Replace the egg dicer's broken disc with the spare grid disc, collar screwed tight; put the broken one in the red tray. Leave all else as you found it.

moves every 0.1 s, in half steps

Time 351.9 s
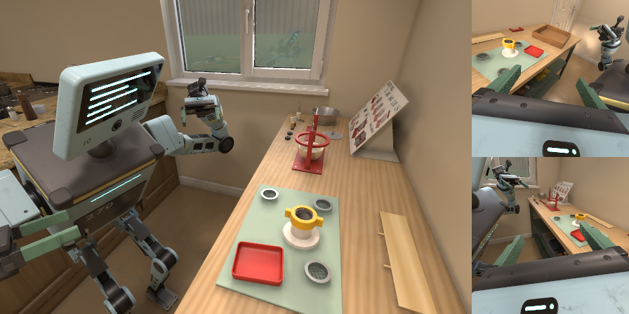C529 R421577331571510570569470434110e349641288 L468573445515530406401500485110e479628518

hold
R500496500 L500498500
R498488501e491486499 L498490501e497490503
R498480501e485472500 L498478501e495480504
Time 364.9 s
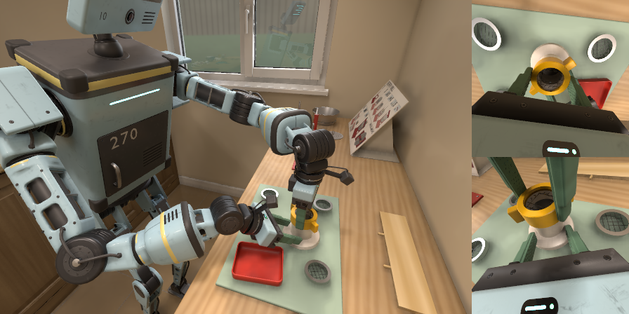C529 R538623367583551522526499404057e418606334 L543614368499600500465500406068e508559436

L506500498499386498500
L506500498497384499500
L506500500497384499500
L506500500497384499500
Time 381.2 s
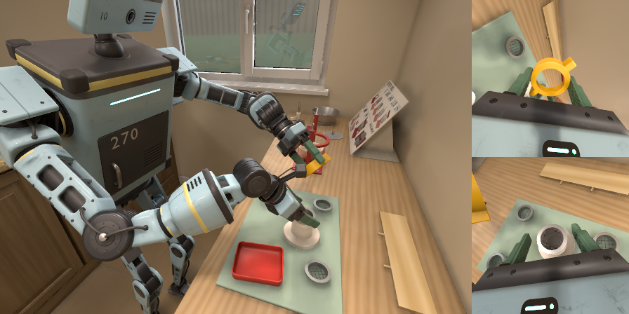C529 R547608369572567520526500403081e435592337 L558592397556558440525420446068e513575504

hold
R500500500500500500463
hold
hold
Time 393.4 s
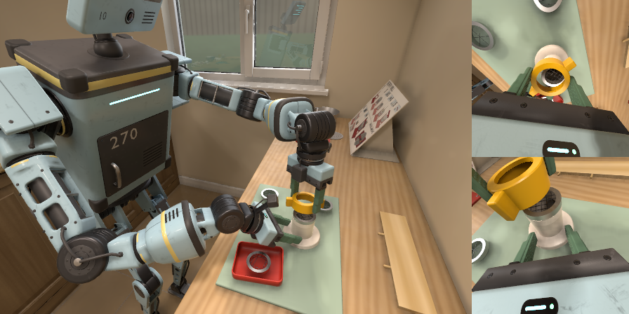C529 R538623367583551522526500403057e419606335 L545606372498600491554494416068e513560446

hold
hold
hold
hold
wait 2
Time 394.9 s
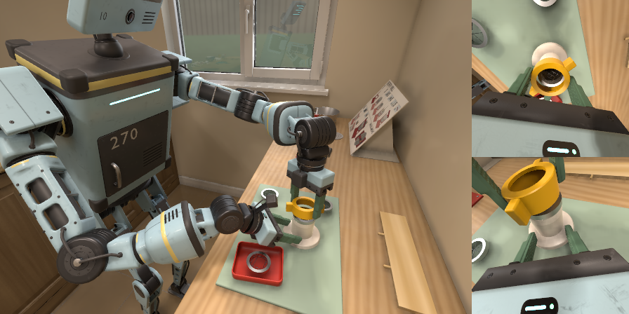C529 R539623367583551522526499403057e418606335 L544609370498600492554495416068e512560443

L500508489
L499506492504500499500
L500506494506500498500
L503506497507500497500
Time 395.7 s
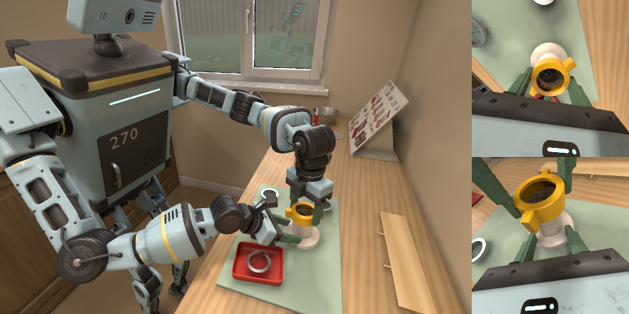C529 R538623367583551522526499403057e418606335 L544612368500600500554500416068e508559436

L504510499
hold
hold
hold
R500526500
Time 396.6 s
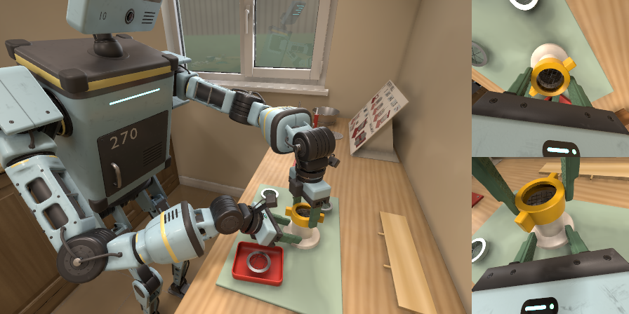C529 R539623367584550522526499403057e418606335 L544613368500600500521500402068e508559436

L501504497503616501500
L502504499504616500500
L502504499504616500500
L502506499506616500500
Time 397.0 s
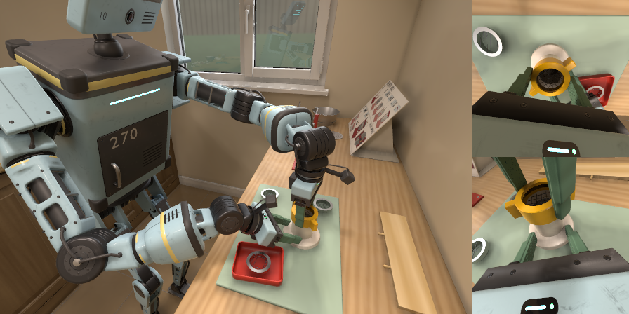C529 R539623367584550522526499403057e418606335 L544613368500600498438499422068e509558437

L502506499506616498500
L502506499506614498500
L504506499506616498500
L504506499503616497500
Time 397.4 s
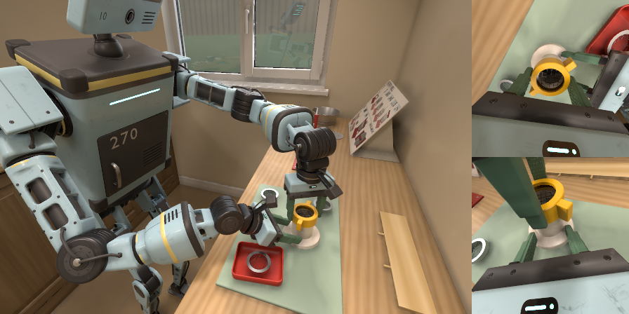C529 R539623367584550522526499403057e418606335 L544613368499600499400499498068e509556436

L501506497503614497500
L502506499504614499500
L501506497502616499500
L501506497502616499500
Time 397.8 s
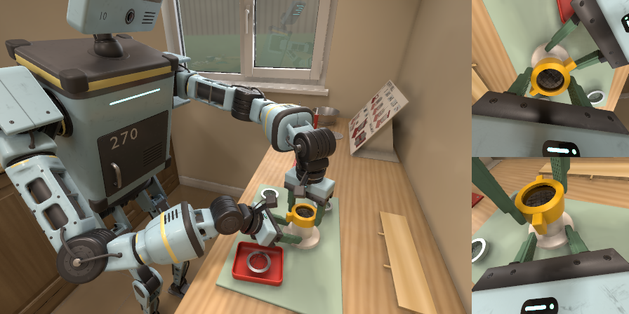C529 R539623367584550522526499403057e418606335 L544613368500600500435500576068e509555436

L501506497502614499500
L502506499502616499500
L502506499504616500500
L502506499504614500500
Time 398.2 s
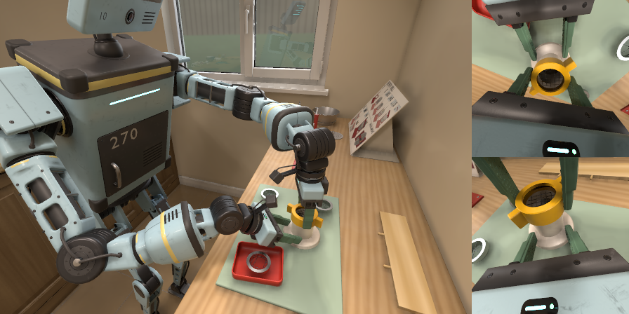C529 R539623367584550522526499403057e418606335 L544613368500600499517501598068e509555437

L502506499504606500535
L502506499504568500500
L502504499
hold
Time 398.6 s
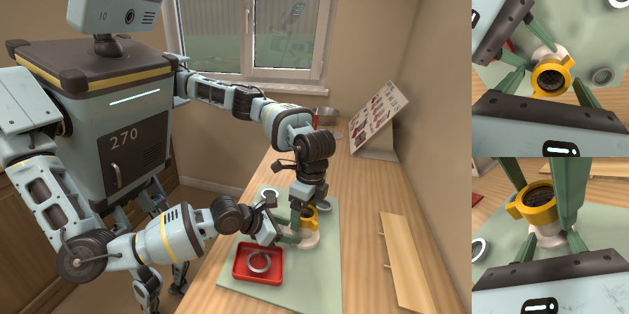C529 R539623367584550522526500403057e418606335 L544614368499600499564501577102e509554436

hold
hold
L504502499500492500507
L504502499499452498500e498508501
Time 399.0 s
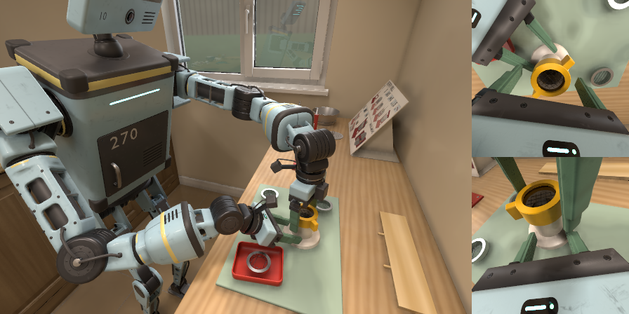C529 R539623367584550522526499403057e418606335 L544614368500600500562500579110e509554436

L502502499499406498500
L502504499498386501500
L502504499498384501500
L502502499498386501500
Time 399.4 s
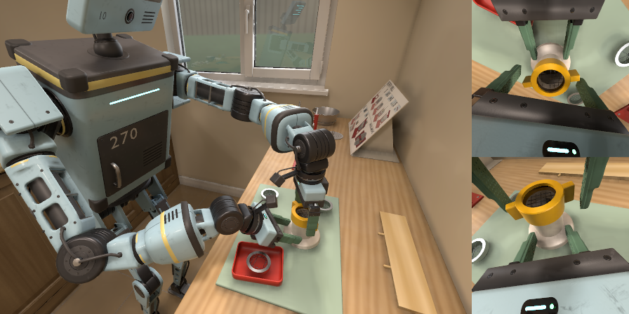C529 R539623367584550522526499403057e418606335 L544614368500600500487500599110e508556436

L504502499497384499500
L504504500497384499500
L502504499497386499500
L502502499497384499500
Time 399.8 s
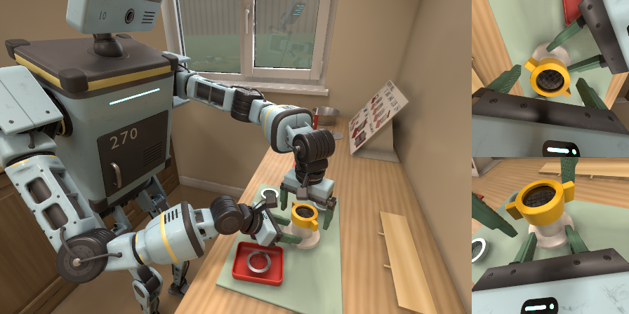C529 R539623367584550522526499403057e418606335 L544614368500600500421500562110e508556436

L504500499496384500500
L504502499496384501500
L504504499498384501500
L502502499498384501500
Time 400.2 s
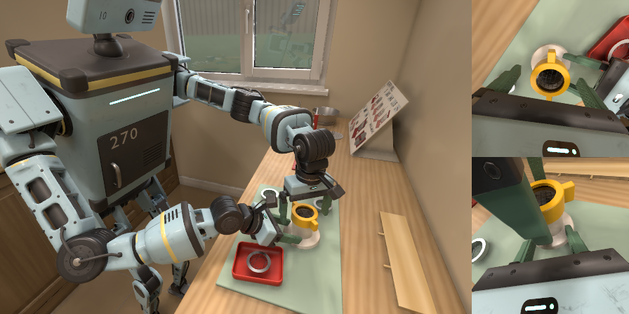C529 R539623367584550522526499403057e418606335 L544614368500600500406500467110e508557436

L502502499497386499500
L504502499497384499500
L502502499498384501500
L502502499498382501500
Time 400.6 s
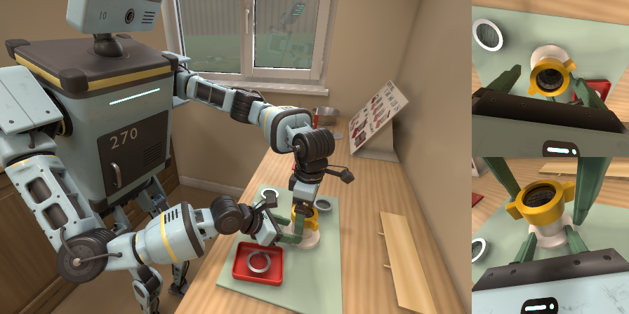C529 R539623367584550522526499403057e418606335 L544614368500600500466500406110e508558436

L504504499498384501500
L504504499498384501500
L502502499498384501500e497512499
L502502499497384499500
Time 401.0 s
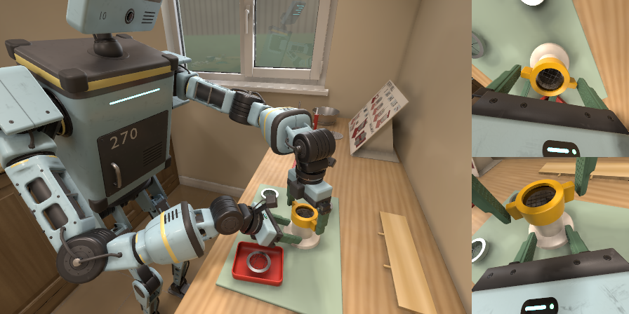C529 R539623367584550522526499403057e418606335 L544614368500600500552500415110e508559436

L502502499497384499474
L504500500498384501500
L504502499498392501500
L504504499500434500500
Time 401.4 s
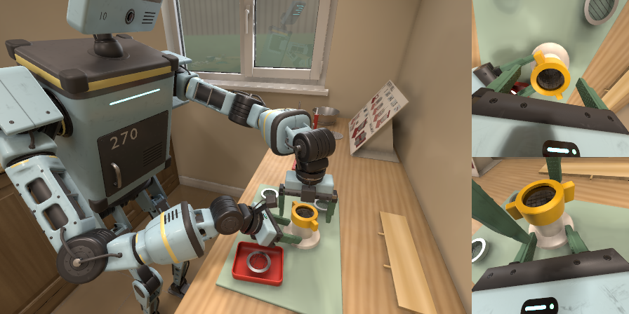C529 R539623367584550522526499403057e418606335 L544614368500600500599500484110e507561436

L502504499500478500500
L502502499
hold
hold
hold
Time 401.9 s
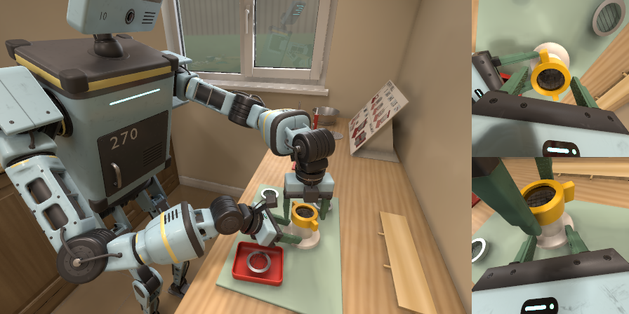C529 R539623367584550522526499403057e418606335 L544614368500600500600500494084e507561436

hold
hold
L504504499
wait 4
L503502501500500500475
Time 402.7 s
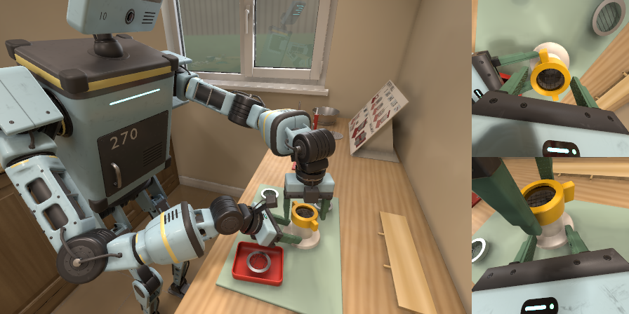C529 R539623367584550522526499403057e418606335 L544614368500600500600500494084e507561435

hold
hold
L502504499
L502504499501508502500
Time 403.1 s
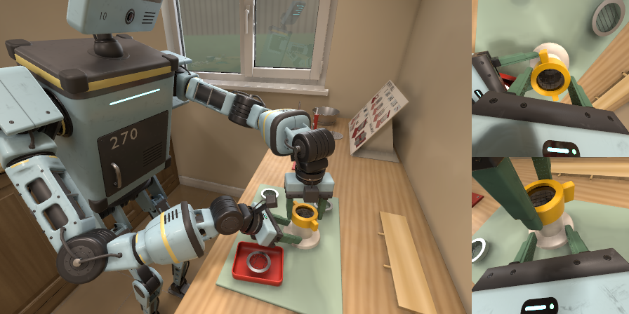C529 R539623367584550522526499403057e418606335 L544614368500600500600500493069e507561436

L502504499501550502500
L502504499503594501500
L502504499503612501500
L502504499503616501500
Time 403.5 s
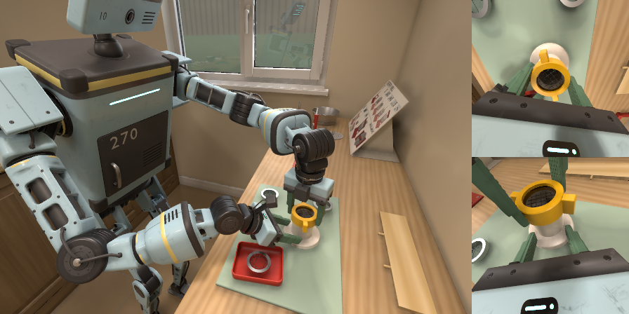C529 R539623367584550522526499403057e418606335 L544614368500600499572499431069e508560437

L502506499504616500500
L502506499504616500500
L502506499504618500500
L502504499504618500500
